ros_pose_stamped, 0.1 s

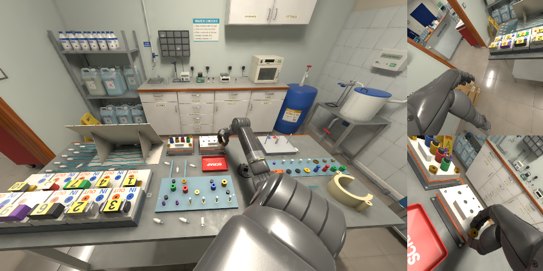R 392 -634 75, -1 -1 -100, 95 -31 0, 21, tips 14 29 123, 23 66 125, 6 64 124, -10 42 56, -22 42 51. L 259 522 486, 0 0 -100, -100 0 0, 96, tips 15 12 123, 21 -106 124, 4 -106 125, -13 -107 122, -28 -104 102. Base. Head -48 38. Camera 46 -64 640, 53 -59 -61, -75 -67 0
right_pose: {position: {x: 0.3918, y: -0.6344, z: 0.0751}, orientation: {x: 0.808, y: 0.589, z: -0.004, w: 0.000}}
right_gripper: {position: 0.0210}
right_thumb: {thumb_x: 0.0137, thumb_y: 0.0289, thumb_z: 0.1233}
right_index: {index_x: 0.0232, index_y: 0.0655, index_z: 0.1254}
right_middle: {middle_x: 0.0061, middle_y: 0.0642, middle_z: 0.1239}
right_ring: {ring_x: -0.0102, ring_y: 0.0417, ring_z: 0.0561}
right_little: {little_x: -0.0219, little_y: 0.0418, little_z: 0.0506}
left_pose: {position: {x: 0.2591, y: 0.5223, z: 0.4861}, orientation: {x: 0.707, y: -0.707, z: 0.000, w: 0.002}}
left_gripper: {position: 0.0960}
left_thumb: {thumb_x: 0.0151, thumb_y: 0.0120, thumb_z: 0.1231}
left_index: {index_x: 0.0211, index_y: -0.1057, index_z: 0.1242}
left_middle: {middle_x: 0.0040, middle_y: -0.1062, middle_z: 0.1253}
left_ring: {ring_x: -0.0125, ring_y: -0.1069, ring_z: 0.1215}
left_little: {little_x: -0.0281, little_y: -0.1044, little_z: 0.1022}
base: {forward: 0.0000, left: 0.0000, turn_left: 0.000}
head: {pan: -0.841, tilt: 0.655}

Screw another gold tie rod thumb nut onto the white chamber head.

right_pose: {position: {x: 0.3919, y: -0.6365, z: 0.0757}, orientation: {x: 0.645, y: 0.764, z: 0.000, w: -0.003}}
right_gripper: {position: 0.0201}
right_thumb: {thumb_x: 0.0139, thumb_y: 0.0277, thumb_z: 0.1238}
right_index: {index_x: 0.0232, index_y: 0.0636, index_z: 0.1254}
right_middle: {middle_x: 0.0061, middle_y: 0.0637, middle_z: 0.1247}
right_ring: {ring_x: -0.0103, ring_y: 0.0407, ring_z: 0.0611}
right_little: {little_x: -0.0212, little_y: 0.0403, little_z: 0.0551}
base: {forward: -0.0001, left: 0.0000, turn_left: 0.000}
